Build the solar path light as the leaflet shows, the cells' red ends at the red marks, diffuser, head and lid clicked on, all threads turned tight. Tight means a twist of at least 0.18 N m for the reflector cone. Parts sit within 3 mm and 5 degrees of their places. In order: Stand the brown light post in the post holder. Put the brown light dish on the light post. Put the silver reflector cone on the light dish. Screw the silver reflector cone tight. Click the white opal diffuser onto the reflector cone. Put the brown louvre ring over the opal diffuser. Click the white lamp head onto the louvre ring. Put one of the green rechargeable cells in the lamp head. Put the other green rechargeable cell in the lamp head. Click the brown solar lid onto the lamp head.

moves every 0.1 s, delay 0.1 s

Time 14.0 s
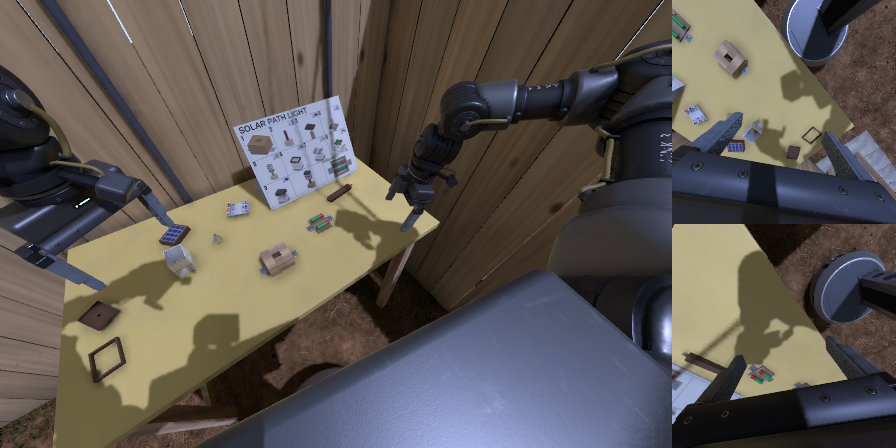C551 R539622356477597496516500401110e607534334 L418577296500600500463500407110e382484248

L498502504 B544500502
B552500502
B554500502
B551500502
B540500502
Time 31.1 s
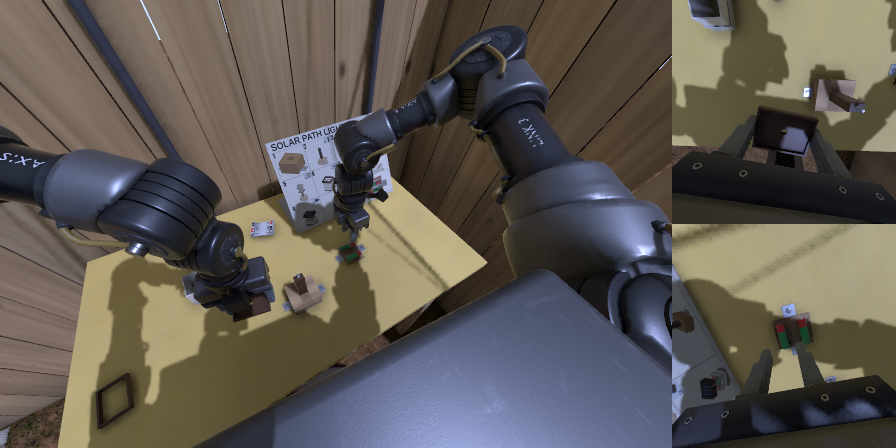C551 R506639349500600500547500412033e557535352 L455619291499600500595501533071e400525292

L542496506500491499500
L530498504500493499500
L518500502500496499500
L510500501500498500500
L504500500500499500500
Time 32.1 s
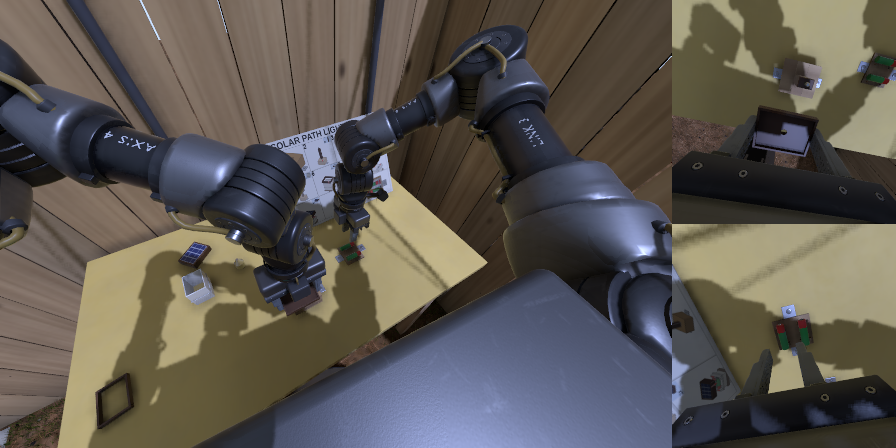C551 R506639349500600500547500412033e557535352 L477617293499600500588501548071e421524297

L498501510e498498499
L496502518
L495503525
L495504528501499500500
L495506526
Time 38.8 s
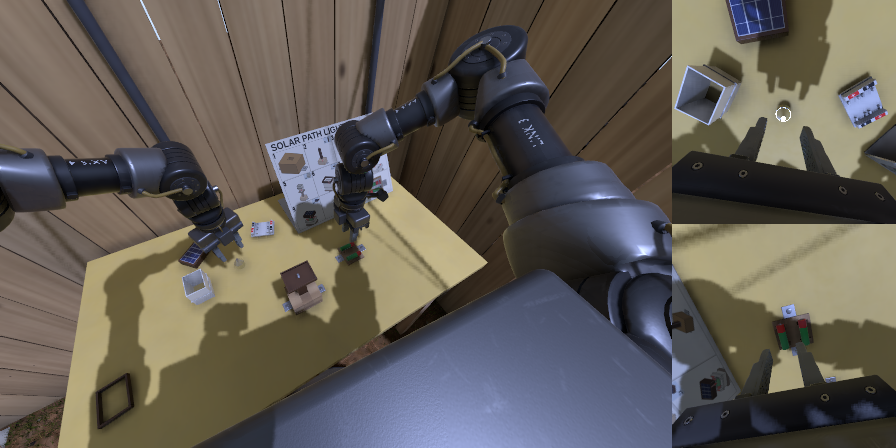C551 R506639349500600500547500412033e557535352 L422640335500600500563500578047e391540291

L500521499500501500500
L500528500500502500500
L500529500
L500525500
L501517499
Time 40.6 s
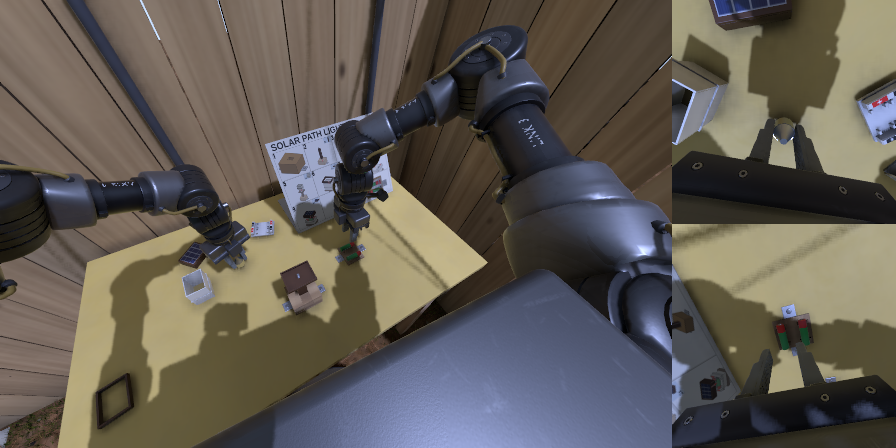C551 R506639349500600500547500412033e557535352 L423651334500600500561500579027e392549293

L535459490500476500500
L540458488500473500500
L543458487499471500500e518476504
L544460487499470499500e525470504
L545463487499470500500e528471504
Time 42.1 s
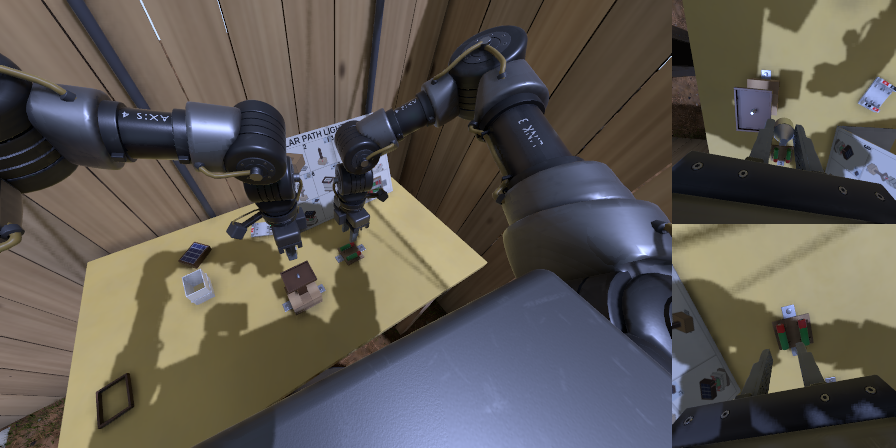C551 R506639349500600500547500412033e557535352 L469617321500600500464500593027e417526297

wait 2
L501500496
L503501491
L505503484
L507504480
L508504479
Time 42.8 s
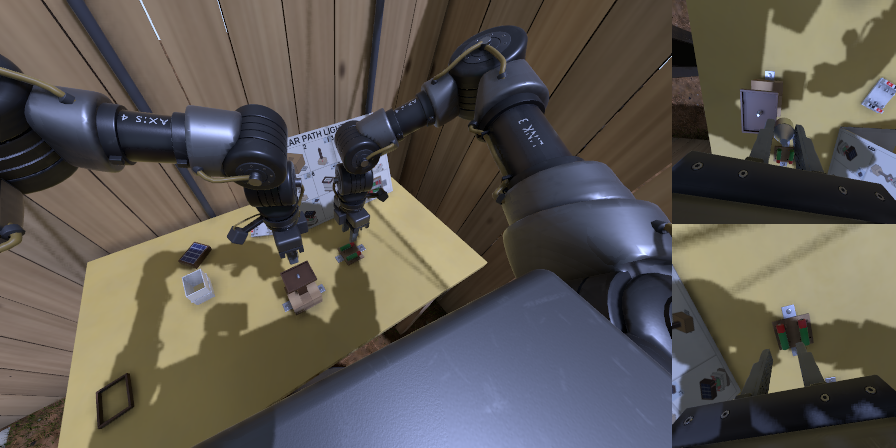C551 R506639349500600500547500412033e557535352 L470617317500600500464500593027e417527297

L507505480
L505505486
L503504493
L501502497
L500501499
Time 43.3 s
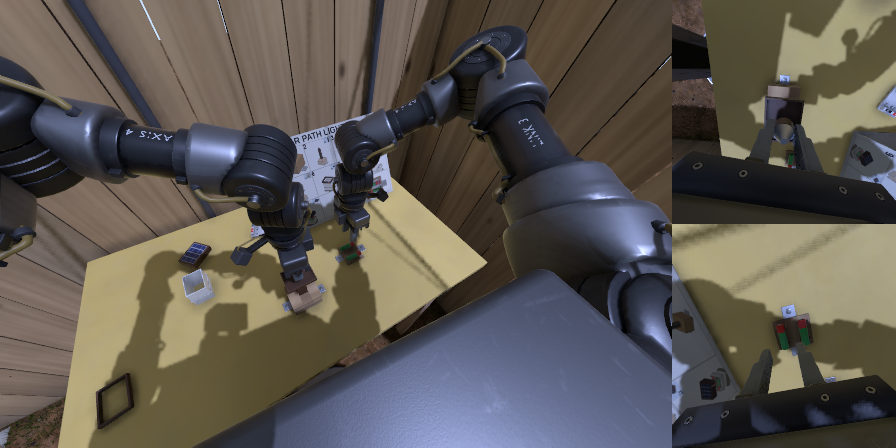C551 R506639349500600500547500412033e557535352 L473620309500600500464500593027e418529298

hold
hold
hold
L500502500
L500504500
L500506500
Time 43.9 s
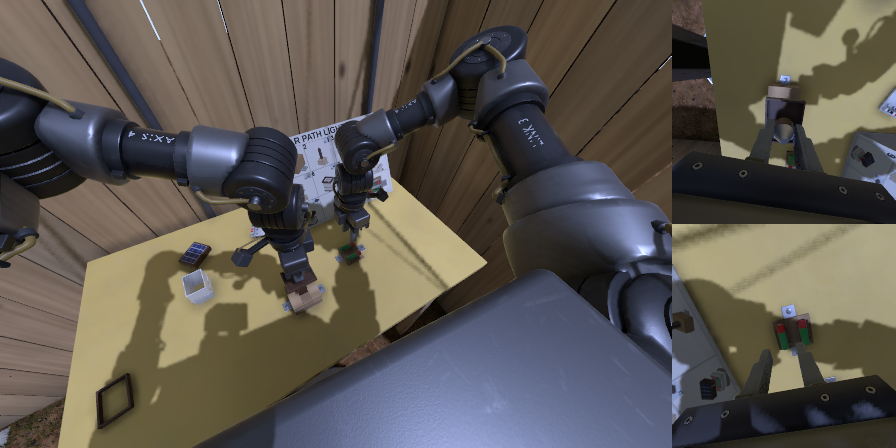C551 R506639349500600500547500412033e557535352 L473621309500600500464500593027e418529298

L499506499
L499505499
L500505500
L500505500
L500500500
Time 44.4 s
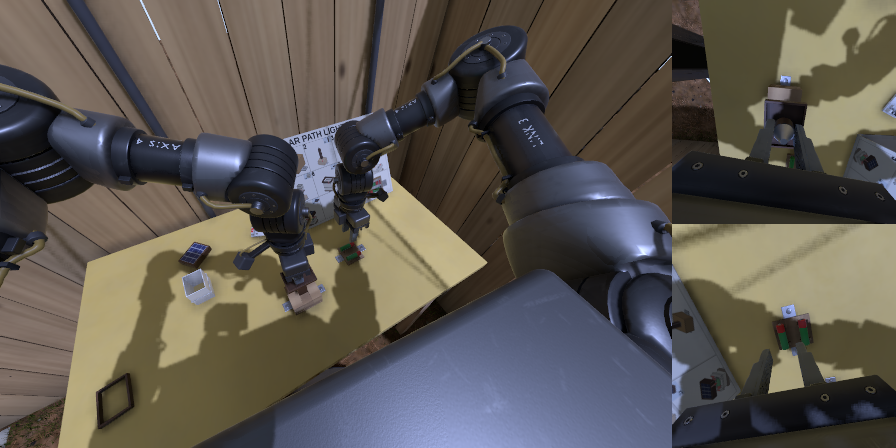C551 R506639349500600500547500412033e557535352 L473623309500600500464500593027e418531299

hold
hold
hold
hold
hold
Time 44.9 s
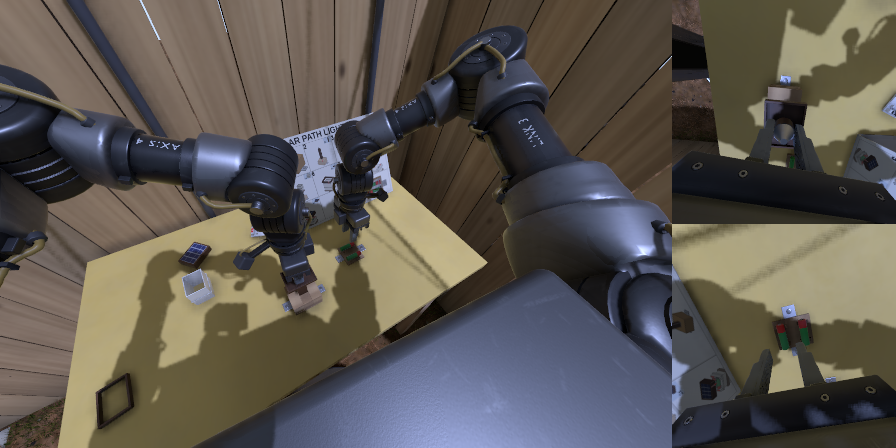C551 R506639349500600500547500412033e557535352 L473623309500600500464500593027e418531299

L500500500500522500500
L500500500500545500500
L500500500501556500500
L500500500500557500500e503490498
L500500500500556500500
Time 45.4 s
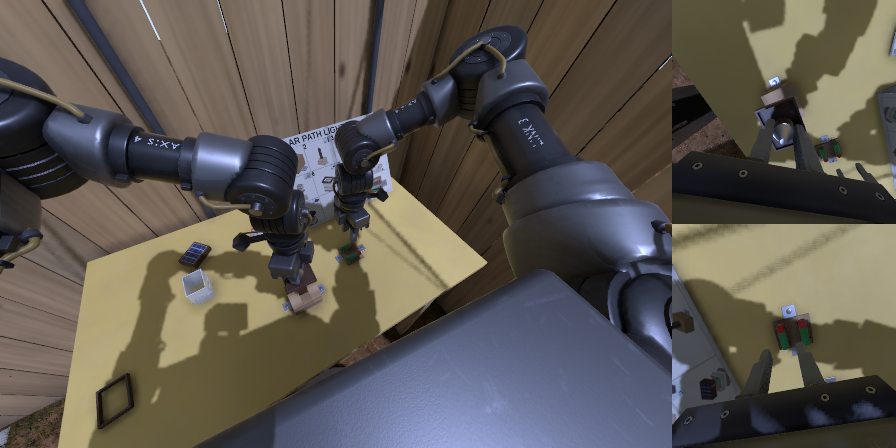C551 R506639349500600500547500412033e557535352 L473623309500600500525500597027e418529298

L500500500500556500500e504488497
L500500499500556500500
L500500499500556500500
L500500499500556500500
L499500499499557500500e506489497
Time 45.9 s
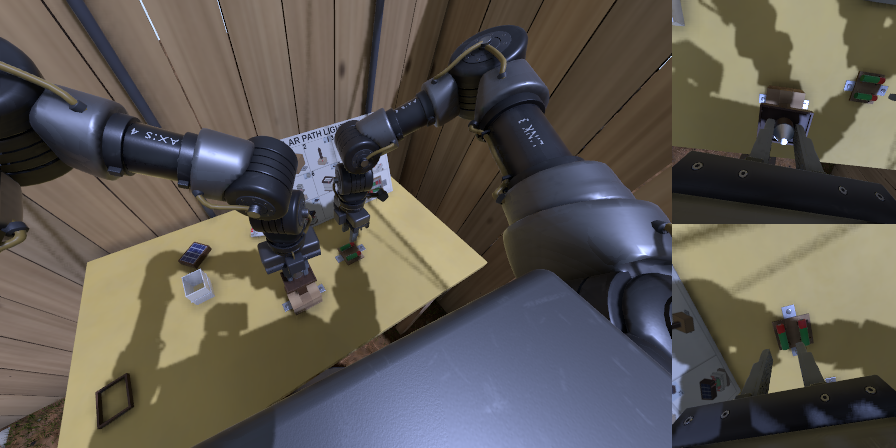C551 R506639349500600500547500412033e557535352 L473623309500600500595500530027e421524297

L499500499499556500500
L499500499500557500500
L499500499500557501500
L499500500500557501500e510489497
L499500500500556501500
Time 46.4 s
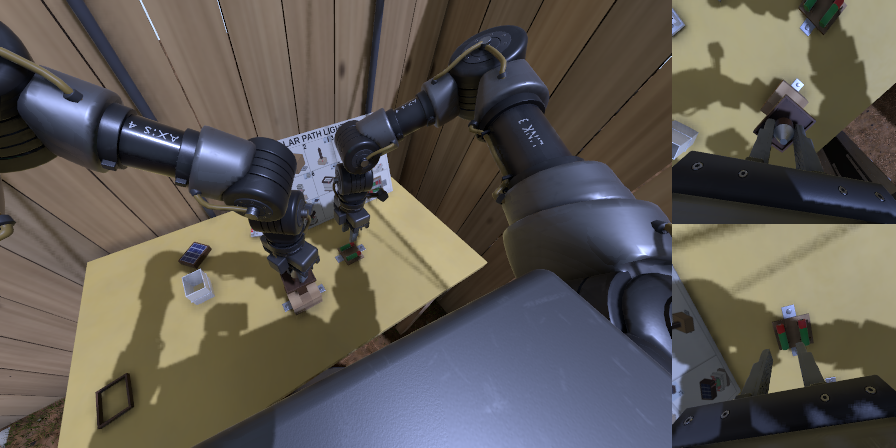C551 R506639349500600500547500412033e557535352 L474623309501600500575500434027e423519295

L499500500500556501500
L499500500500556501500
L499500500500556501500e510489496
L499500500500557500500
L499500500500557500500e501499499
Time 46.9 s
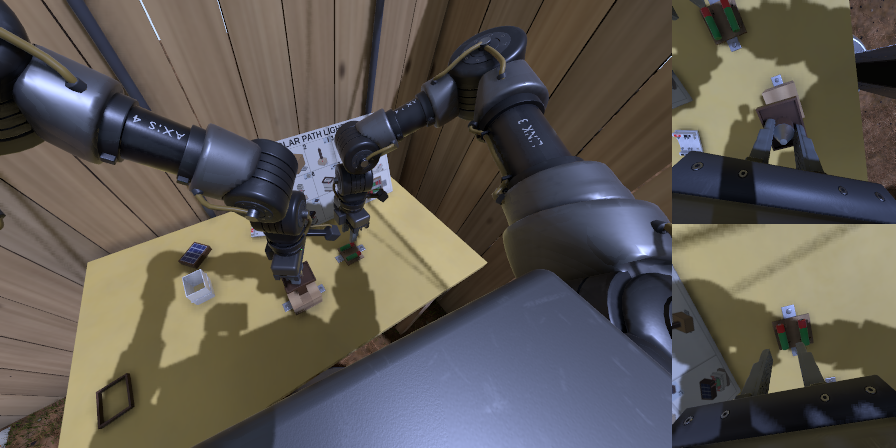C551 R506639349500600500547500412033e557535352 L474623309500600500484500401027e427514294

L499500500500556500500
L499500500500556501500
L500500500500556501500
L500500500500553501513
L500500500500534501500
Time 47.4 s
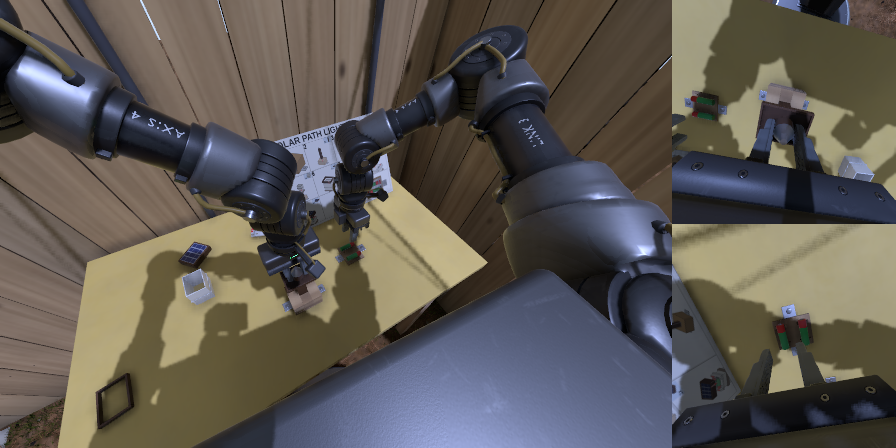C551 R506639349500600500547500412033e557535352 L473623309500600501408500461027e429511293

hold
L499500500500500500500
L499500500500493500500
L500500499500475500500
L501500499500456500500
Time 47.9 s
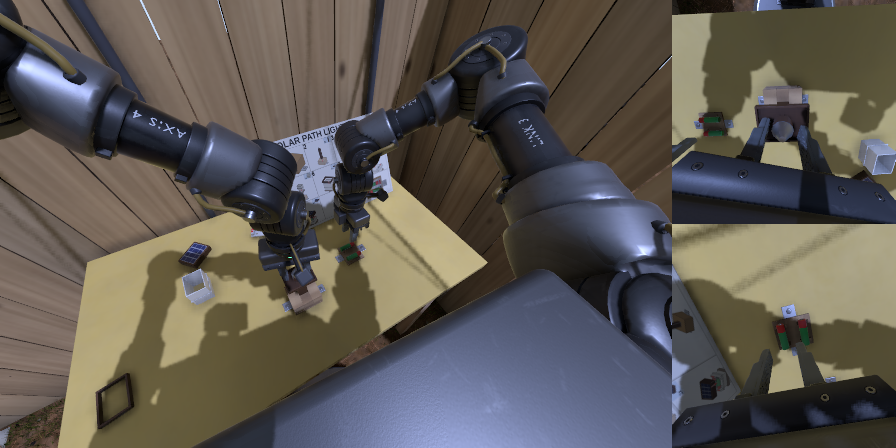C551 R506639349500600500547500412033e557535352 L473623309500600500404500473040e430510292

L501500500500447500500e494508504
L500500500500445500500
L500500500500445500500
L499500500500444500500e492509503
L500500500500445500500
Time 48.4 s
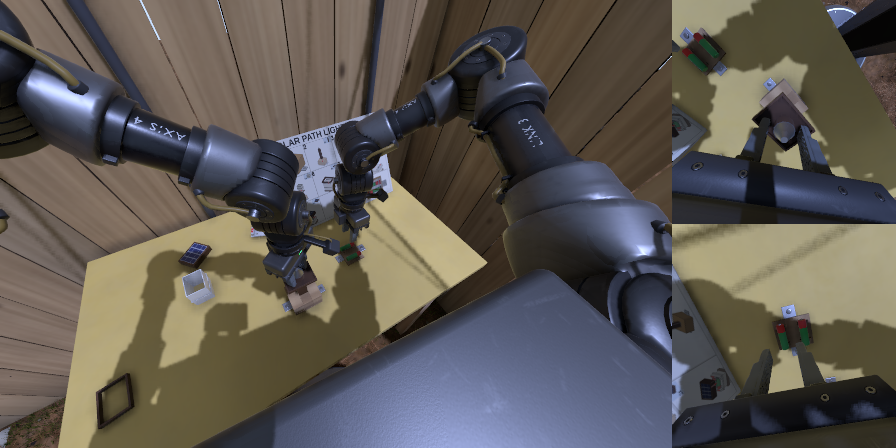C551 R506639349500600500547500412033e557535352 L473623309499600500467500406040e427515294

L500500499500445500500
L500500499500445500500
L500500500500445500500e494508503
L500500500501445500500
L500500500501445500500
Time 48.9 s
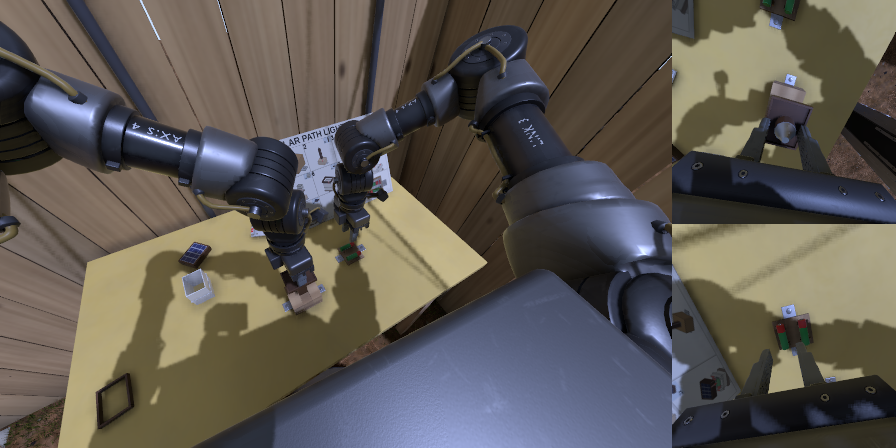C551 R506639349500600500547500412033e557535352 L473623309500600499561500420040e423520296

L500500499500444500500
L500500500500444500500e495508502
L500500500500445500500
L500500500500445500500
L500500500500445500500
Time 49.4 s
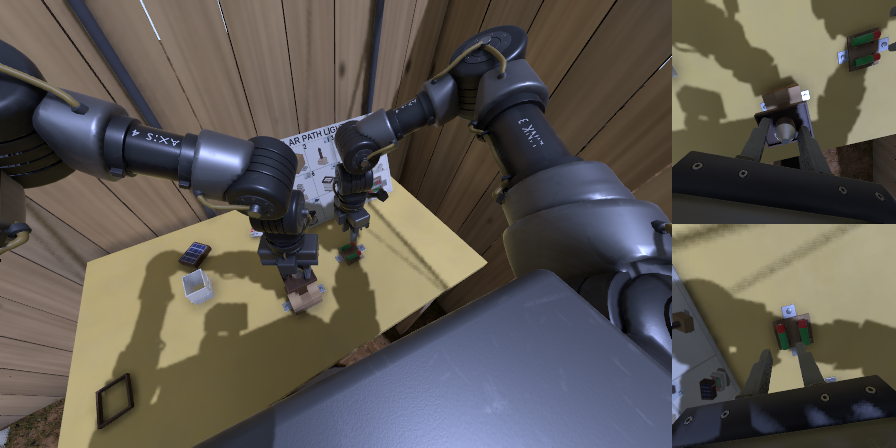C551 R506639349500600500547500412033e557535352 L473623309500600500600500509040e420525297

L500500500500445500500
L500500499500445500500e497508502
L500500500500445500500
L500500500500445500500
L500500500500444500500e501497499
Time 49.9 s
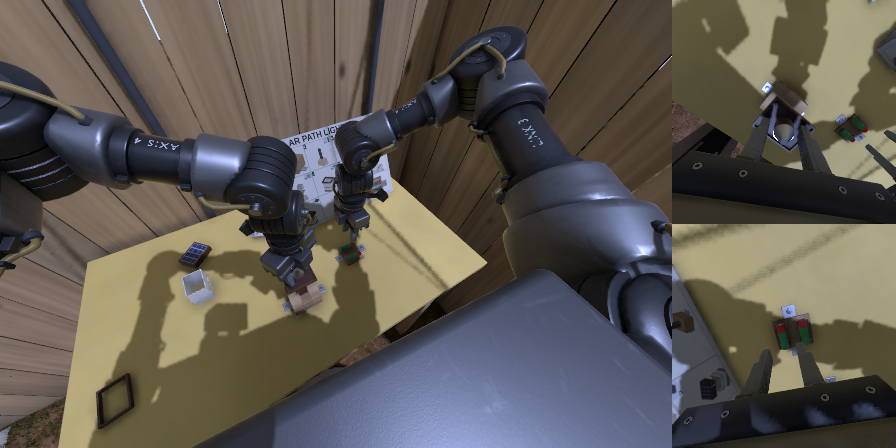C551 R506639349500600500547500412033e557535352 L473623309501600500547500588040e418530298

L500500500500445500500
L500500499500445500500e501500500
L500500499500445500500e501499500
L500500500500449500461e502494499
L500500500500467500500
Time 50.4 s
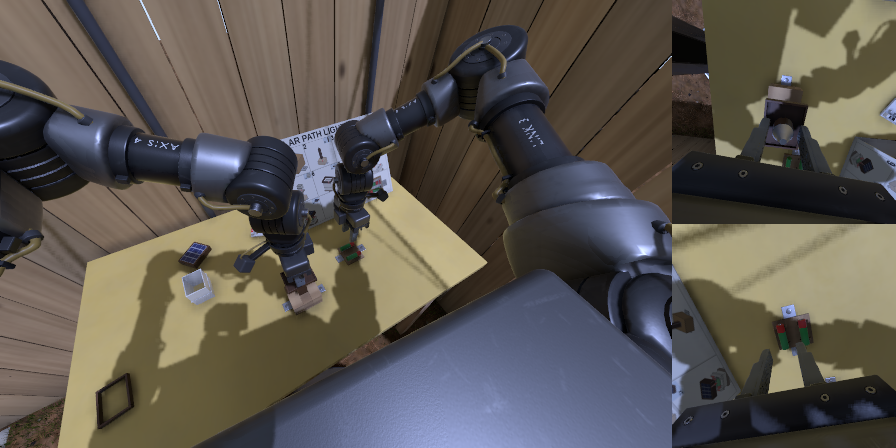C551 R506639349500600500547500412033e557535352 L473623309500600500451500587040e418530298

L500500500500486500500
hold
hold
hold
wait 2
L500500500500522500500
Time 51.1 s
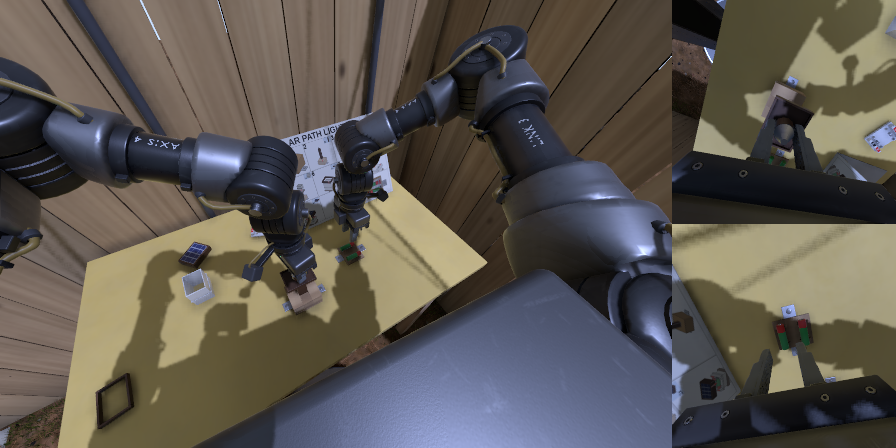C551 R506639349500600500547500412033e557535352 L473623309500600500435500576026e418529298

L500500500500545500500
L500500499500555500500e504490498
L500500499500555500500
L500500499500555500500
L500500500499557500500e506489497
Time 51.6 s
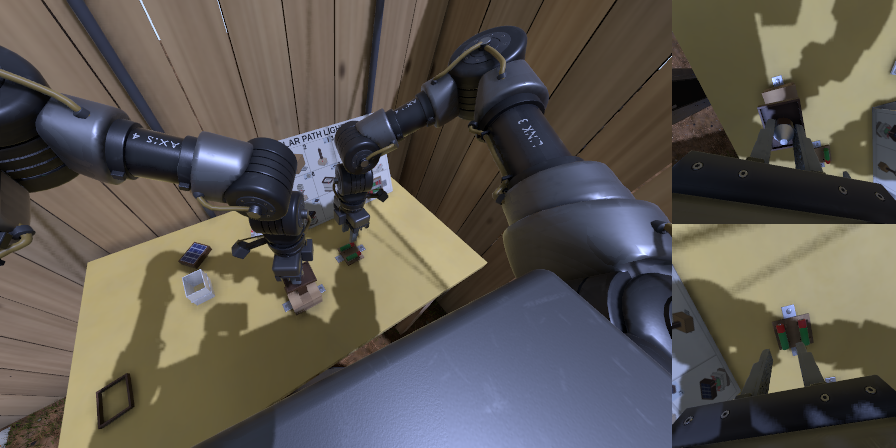C551 R506639349500600500547500412033e557535352 L473623309501600500509499600026e419526298

L500500500500556501500
L500500500500556500500
L500500499500556500500
L499500499500555500500e506489497
L499500499500556500500
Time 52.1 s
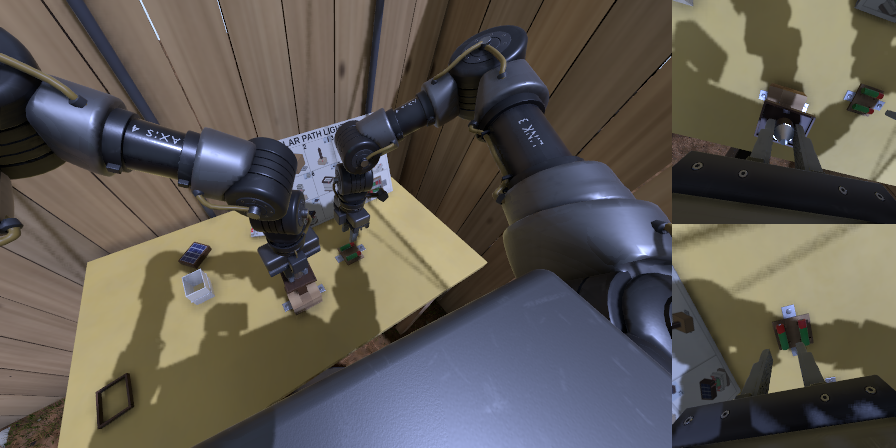C551 R506639349500600500547500412033e557535352 L474623309500600500589500545025e422521296

L499500499500556501500
L500500499500556501500
L499500500500556501500e509489496
L499500500500556500500
L499500500500556500500
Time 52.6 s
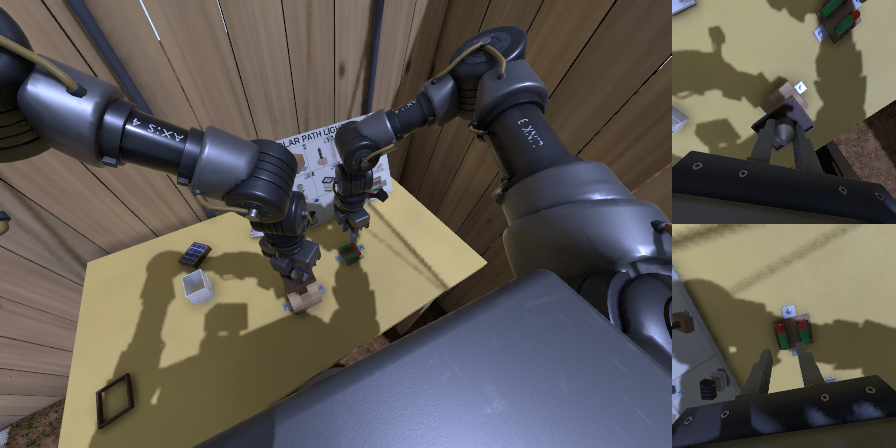C551 R506639349500600500547500412033e557535352 L473623309500600500586500449025e426516295

L499500500500555501500
L499500500500556501500e503497499
L499500500500556500500
L500500500500556500500e498503501
L500500499500555500500
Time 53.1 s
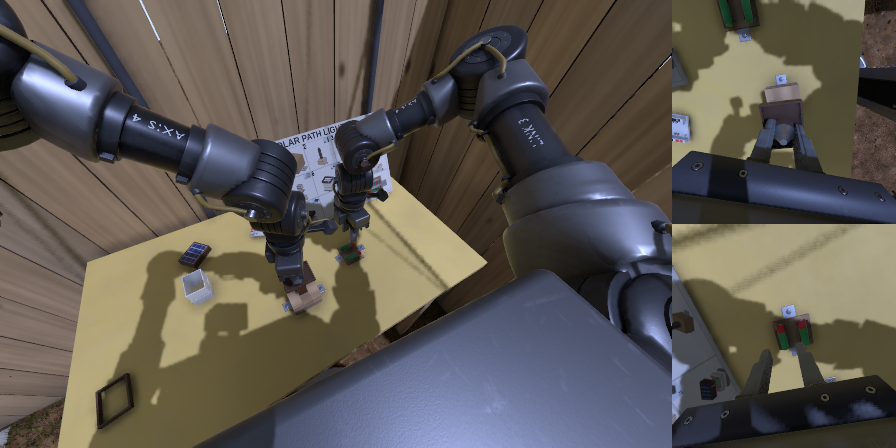C551 R506639349500600500547500412033e557535352 L473623309500600500503500400025e428513293

L500500499500556500500
L499500499500556501500e499501501
L500500500500556501500
L499500500499555501500
L499500500499552501514
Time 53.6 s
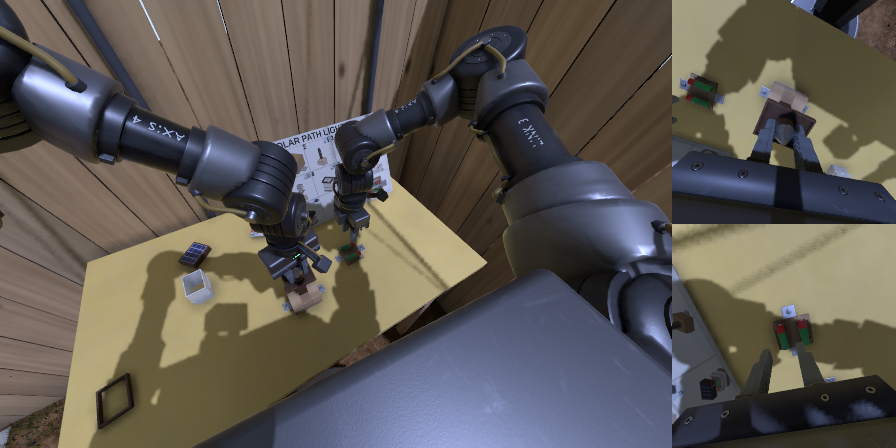C551 R506639349500600500547500412033e557535352 L473624309500600501417501444025e428513294

L499500499500534501500
hold
L500499500500500501500
L500499500500493500500
L500500500500475500500
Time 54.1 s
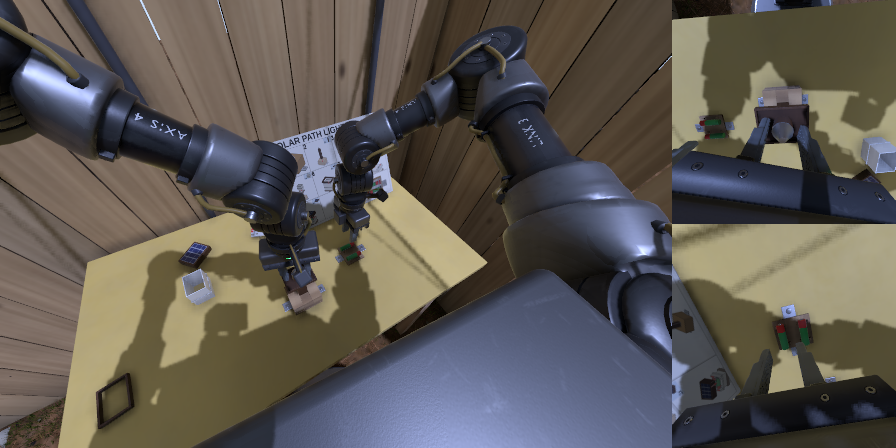C551 R506639349500600500547500412033e557535352 L473623309500600500402500479039e430512293

L500500500500456500500
L500500500500446500500
L500500500500445500500
L500500500500445500500
L500500500500445500500e494508503
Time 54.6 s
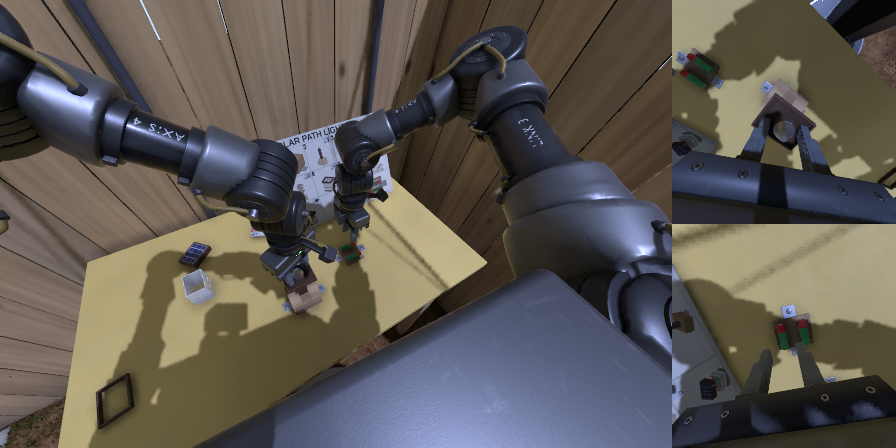C551 R506639349500600500547500412033e557535352 L473623309500600500448500414039e426516294

L500500499500445500500
L500500499500445500500
L500500500500444500500
L500500500500445500500e495508502
L500500500500445500500
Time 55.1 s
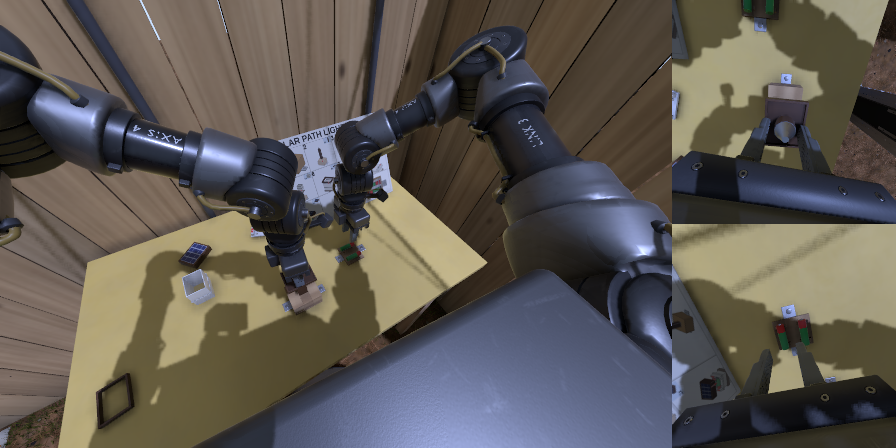C551 R506639349500600500547500412033e557535352 L473623309500600499544499410039e423521296

L500500500500445500500
L501500500500444500500
L500500500500444500500
L500500500500445500500e497508502
L500500500500445501500
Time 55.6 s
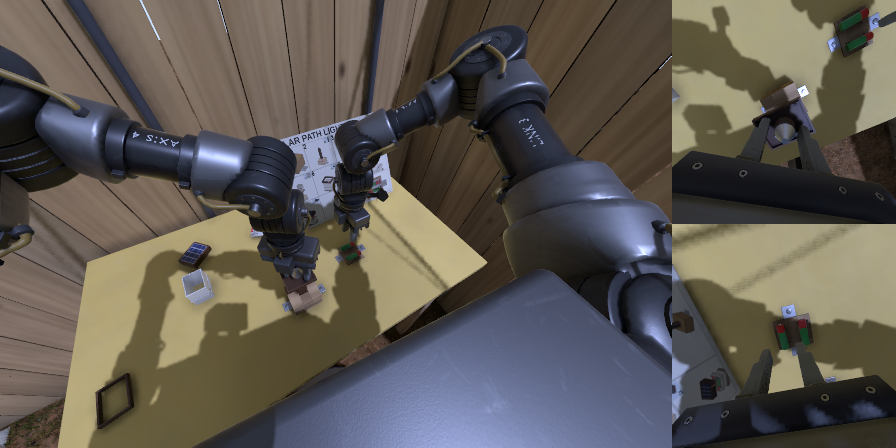C551 R506639349500600500547500412033e557535352 L473623309501600499599499489039e419526297

L501500499500445501500
L500500499500445500500
L499500500500445500500
L499500500500445500500e500500500
L500500500500445500500e503494499
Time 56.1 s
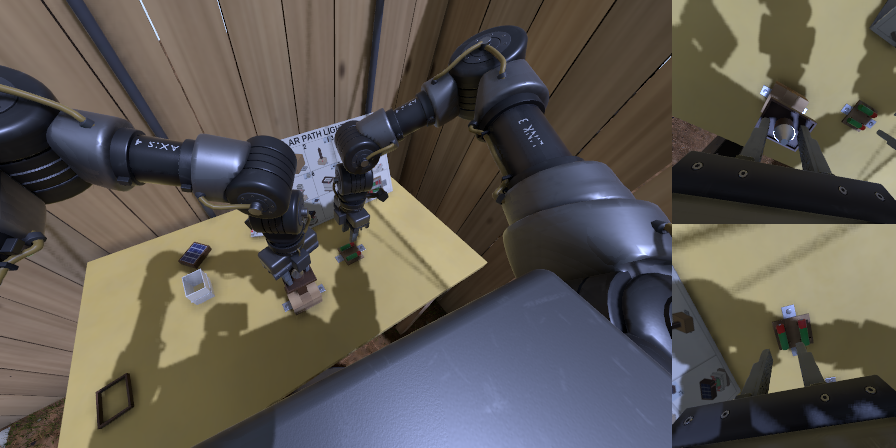C551 R506639349500600500547500412033e557535352 L473623309501600500563500578039e417531299

L501500499500445500500
L501500499500445500500
L499500500500445500500e502497499
L499500500500444500500
L500499500500448500461e501499500
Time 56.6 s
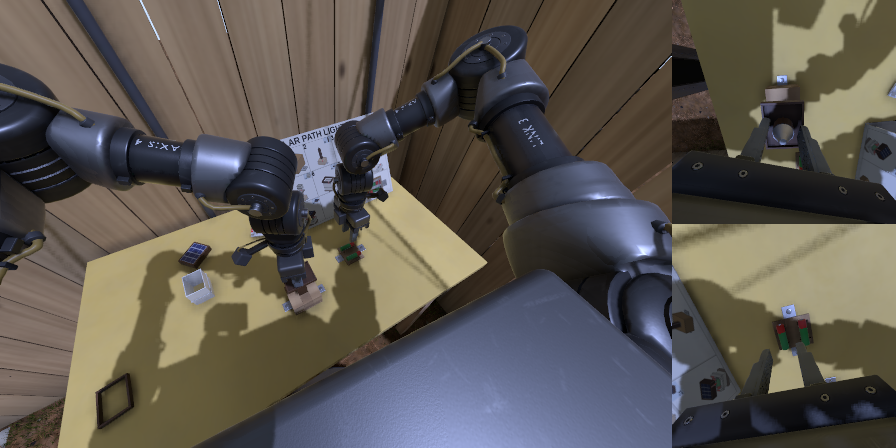C551 R506639349500600500547500412033e557535352 L473623309500600500469500595039e418531298

L501500500500467500500
L500500500500487500500
hold
hold
hold
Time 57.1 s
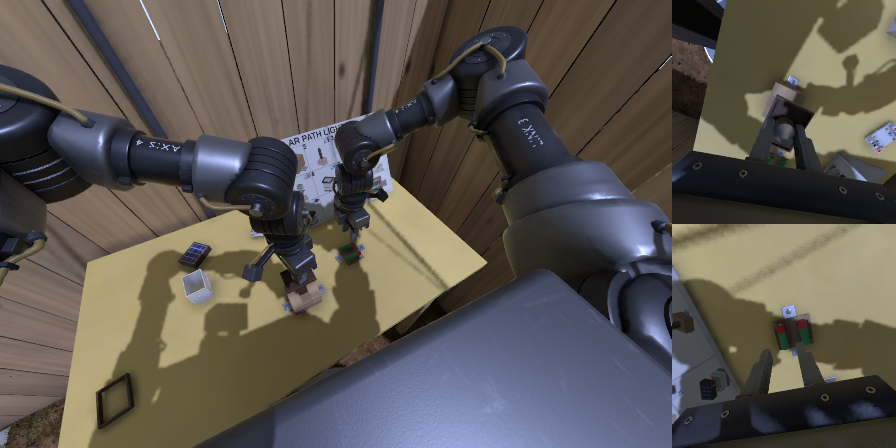C551 R506639349500600500547500412033e557535352 L473624309500600500435500576027e418531299

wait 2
L500500500500522500500
L500500500500545500500
L500500499500555500500e504490498
L500500499500555500500
L500500499500556501500
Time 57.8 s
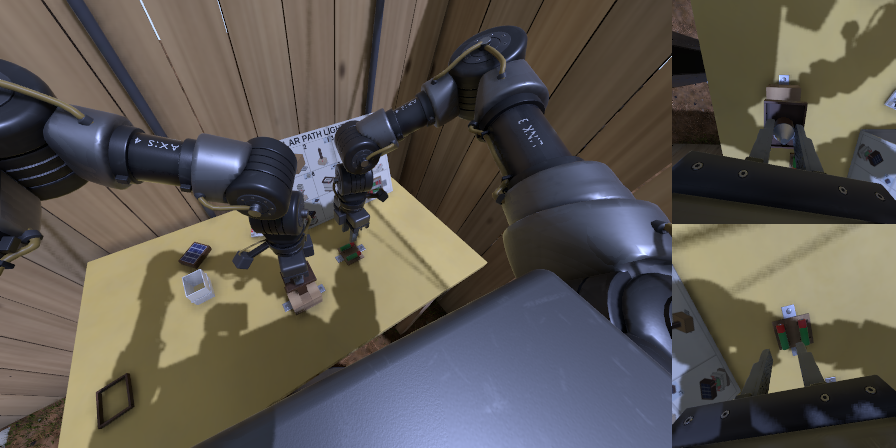C551 R506639349500600500547500412033e557535352 L473624309501600501479500598027e418529298

L500500499499556501500
L499500499499556501500e506488497
L499500499499556501500
L499500499500555500500
L499500499500555501500
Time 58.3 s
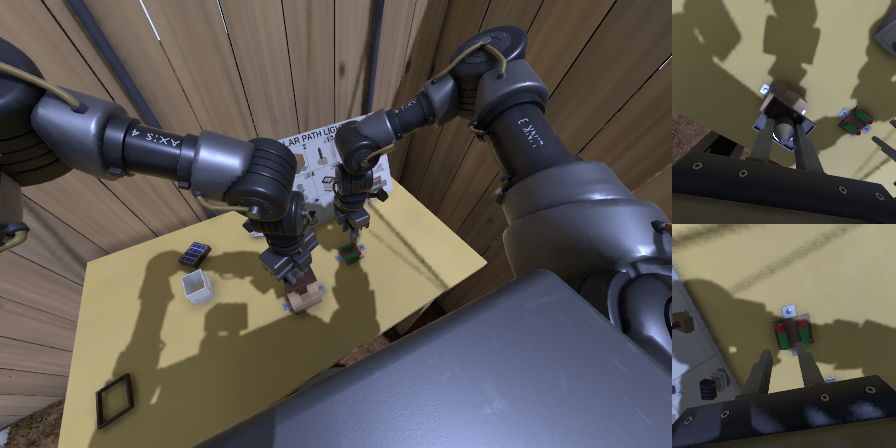C551 R506639349500600500547500412033e557535352 L474623309501600500572499569027e421523297

L499500500500556501500e508488497
L499500500500556501500
L499500500500556501500
L499500499500555501500
L498500500500555501500e510488496
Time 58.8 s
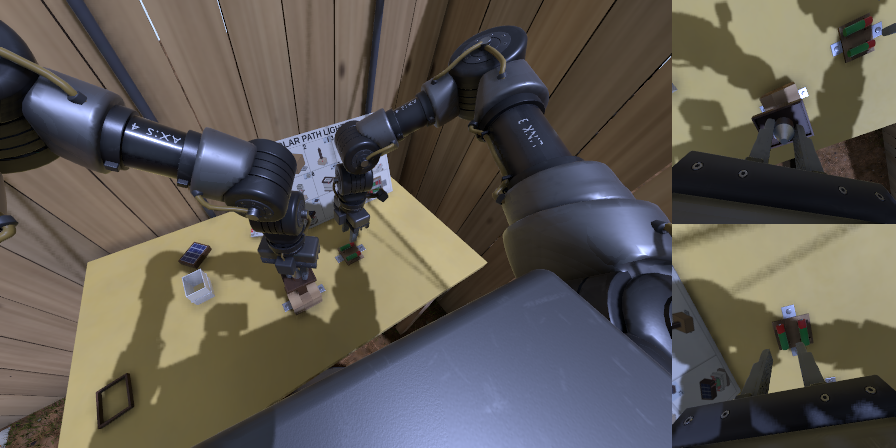C551 R506639349500600500547500412033e557535352 L474624309501600500597499476027e423519296

L498500500500556501500
L499500500500556501500
L499500500501556501500
L499500500500556501500e502497499
L499500500500555500500
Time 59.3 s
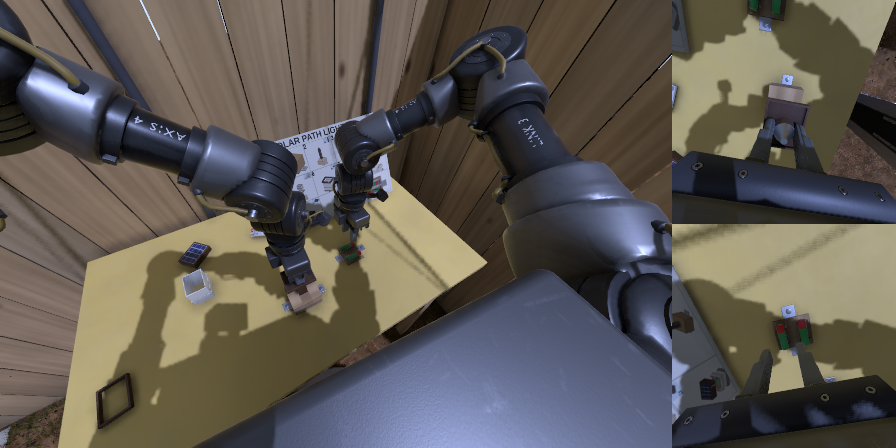C551 R506639349500600500547500412033e557535352 L474624309500600500532500405027e428514294

L499500500500556500500
L499500500500556500500e499501501
L500500500500555501500
L500500500500555501500
L500500500500555500500
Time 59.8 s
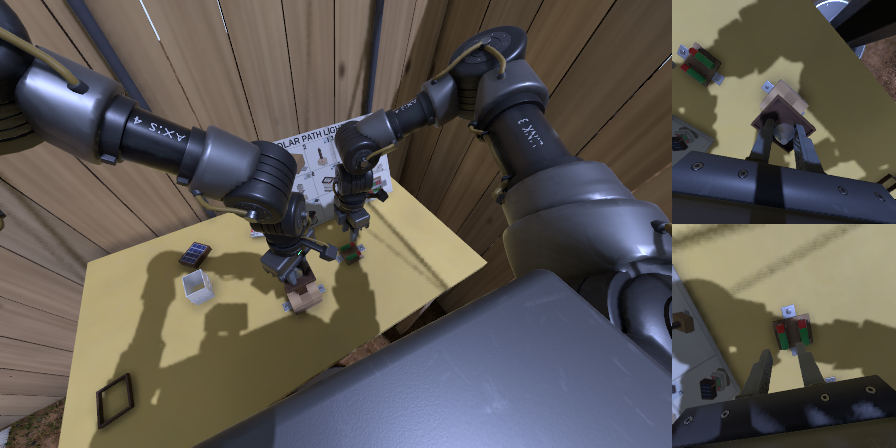C551 R506639349500600500547500412033e557535352 L473624309500600500437500422027e428514294

L500500499500552500512
L500500499500534500500
hold
L499500500500500501500
L499499500500493501500
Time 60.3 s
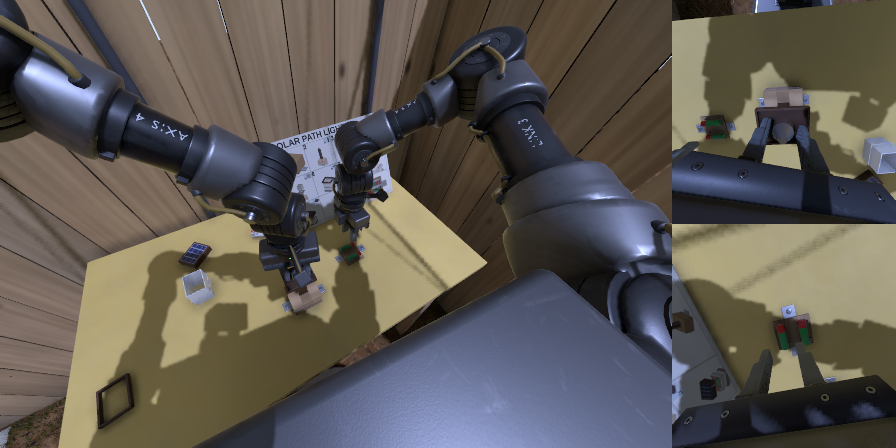C551 R506639349500600500547500412033e557535352 L473624309500600500402501481039e430511292

L500499500500476500500
L501500500500458499500
L500500500500448500500
L499500500500446500500e494508503
L500500500500446500500
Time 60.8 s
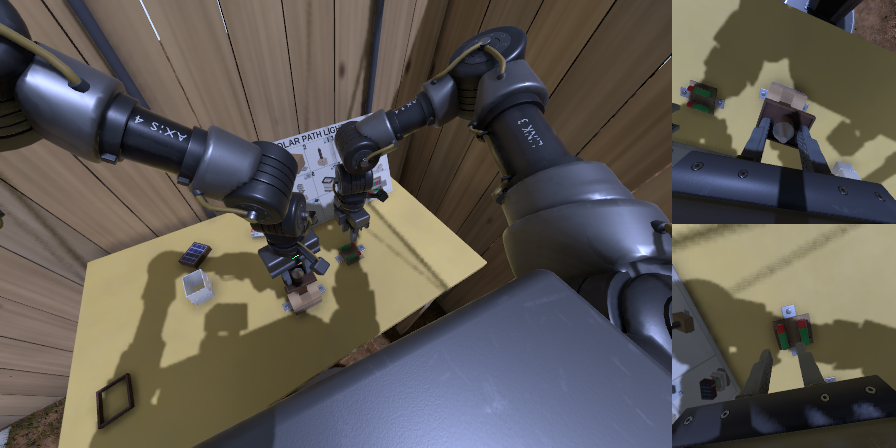C551 R506639349500600500547500412033e557535352 L473624309500600500424500435039e428514294

L500500500500447500500
L500500499500447500500
L500500499500446500500e494508503
L500500500500446500500
L500500500500446500500
